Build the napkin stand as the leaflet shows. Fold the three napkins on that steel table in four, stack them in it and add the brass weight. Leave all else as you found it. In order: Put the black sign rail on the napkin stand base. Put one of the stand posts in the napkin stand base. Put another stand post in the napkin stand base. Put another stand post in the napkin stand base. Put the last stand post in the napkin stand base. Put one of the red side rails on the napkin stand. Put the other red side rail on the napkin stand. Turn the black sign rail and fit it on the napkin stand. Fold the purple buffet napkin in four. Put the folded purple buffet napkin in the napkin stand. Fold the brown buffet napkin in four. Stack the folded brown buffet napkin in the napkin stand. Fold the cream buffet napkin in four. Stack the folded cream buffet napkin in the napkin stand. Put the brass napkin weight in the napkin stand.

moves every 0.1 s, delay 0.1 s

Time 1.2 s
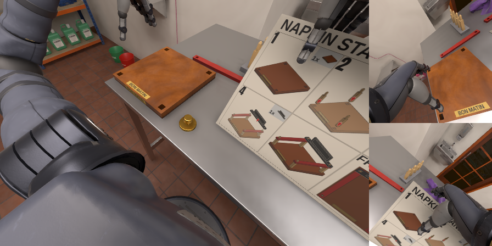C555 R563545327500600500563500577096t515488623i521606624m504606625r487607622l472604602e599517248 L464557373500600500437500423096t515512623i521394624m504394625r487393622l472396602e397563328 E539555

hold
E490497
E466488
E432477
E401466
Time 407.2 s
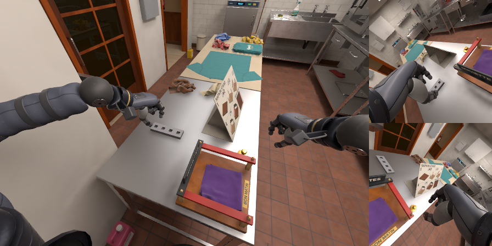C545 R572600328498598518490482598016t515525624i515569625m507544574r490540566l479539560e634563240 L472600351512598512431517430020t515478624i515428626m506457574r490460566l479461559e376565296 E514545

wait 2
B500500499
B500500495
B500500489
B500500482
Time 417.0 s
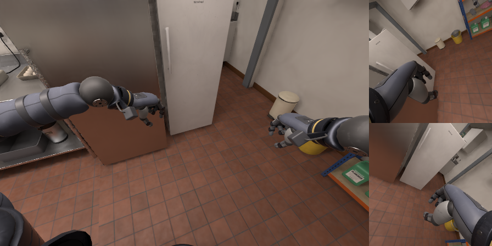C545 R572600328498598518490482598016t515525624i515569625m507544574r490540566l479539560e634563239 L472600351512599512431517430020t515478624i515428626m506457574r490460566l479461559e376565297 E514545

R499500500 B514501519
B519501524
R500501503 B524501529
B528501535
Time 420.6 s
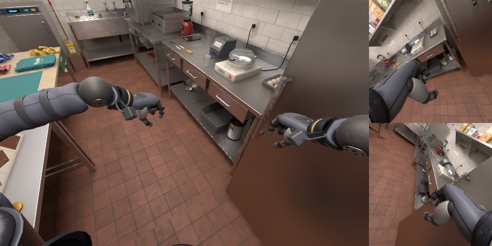C545 R571600328498598518490482598016t515525624i515569625m507544574r490540566l479539560e634563240 L472600351512598512431517430020t515478624i515428626m506457574r490460566l479461559e376565297 E514545

B503501507
B504501508
B505501507
B506501507
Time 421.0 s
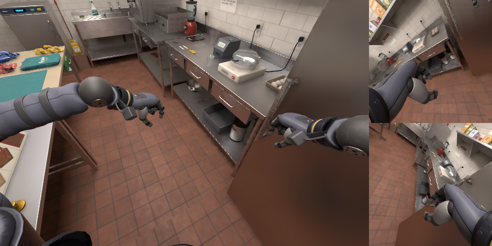C545 R572600328498598518490482598016t515525624i515569625m507544574r490540566l479539560e634563239 L472600351512598512431517430020t515478624i515428626m506457574r490460566l479461559e376565296 E514545

B507501508
B507501509
B508501510
R500500500 B509501511
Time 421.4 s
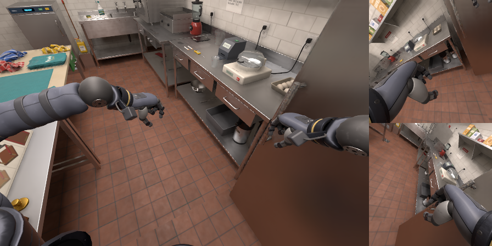C545 R571600328498598518490482598016t515525624i515569625m507544574r490540566l479539560e634563239 L472600351512598512431517430020t515478624i515428626m506457574r490460566l479461559e376565296 E514545

B509501512
B509501512
B510501513
L500500500 B510501513
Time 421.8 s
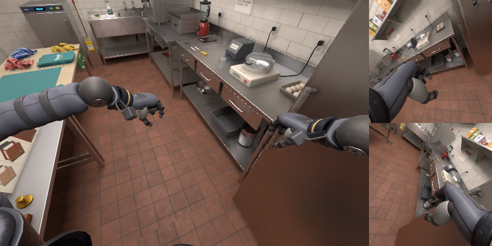C545 R572600328498598518490482598016t515525624i515569625m507544574r490540566l479539560e634563240 L472600351512598512431517430020t515478624i515428626m506457574r490460566l479461559e376565296 E514545

B510501512
B511501513
B511501514
B510500512
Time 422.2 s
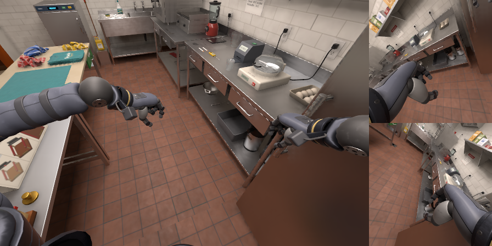C545 R572600328498598518490482598016t515525624i515569625m507544574r490540566l479539560e634563238 L472600351512598512431517430020t515478624i515428626m506457574r490460566l479461559e376565297 E514545

B510500512
B510500513
B510500513
B510500512
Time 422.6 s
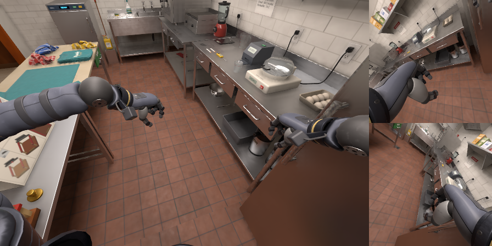C545 R572600328498598518490482598016t515525624i515569625m507544574r490540566l479539560e634563239 L472600351512598512431517430020t515478624i515428626m506457574r490460566l479461559e376565296 E514545

B509500512
B509500512
B508500512
B508500511
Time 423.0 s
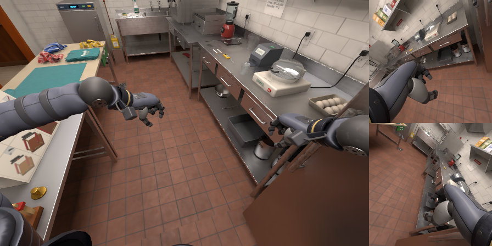C545 R572600328498598518490482598016t515525624i515569625m507544574r490540566l479539560e634563239 L472600351512598512431517430020t515478624i515428626m506457574r490460566l479461559e376565296 E514545

B507500510
B506500509
B505500508
B504500508
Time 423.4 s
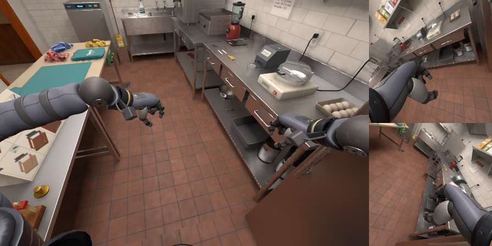C545 R572600328498598518490482598016t515525624i515569625m507544574r490540566l479539560e634563239 L472600351512598512431517430020t515478624i515428626m506457574r490460566l479461559e376565296 E514545

B504500507
B503500506
hold
B501500502
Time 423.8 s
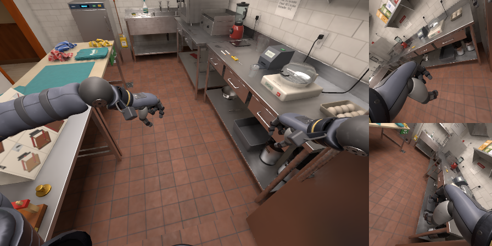C545 R572600328498598518490482598016t515525624i515569625m507544574r490540566l479539560e634563240 L472600351512598512431517430020t515478624i515428626m506457574r490460566l479461559e376565296 E514545

hold
hold
hold
hold
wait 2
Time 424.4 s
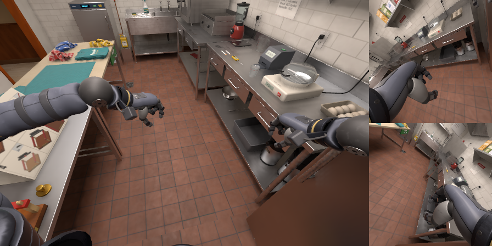C545 R572600328498598518490482598016t515525624i515569625m507544574r490540566l479539560e634563240 L472600351512598512431517430020t515478624i515428626m506457574r490460566l479461559e376565296 E514545

hold
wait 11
Re499505501
Re498514502
Re498521501
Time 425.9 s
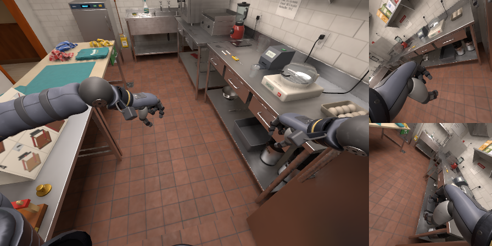C545 R572600328498598518490482598016t515525624i515569625m507544574r490540566l479539560e634564240 L472600351512598512431517430020t515478624i515428626m506457574r490460566l479461559e376565296 E514545

Re497525501
Re495524503
Re494527503
Re492529504
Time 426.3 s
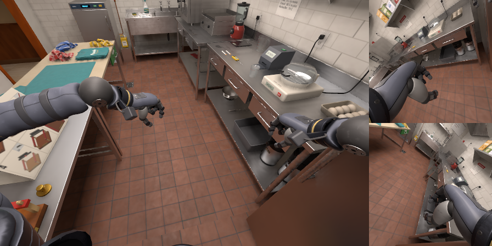C545 R571600328498598518490482598016t515525624i515569625m507544574r490540566l479539560e632574241 L472600351512598512431517430020t515478624i515428626m506457574r490460566l479461559e376565296 E514545

Re490530505
Re488531506
Re485533507
Re482535508
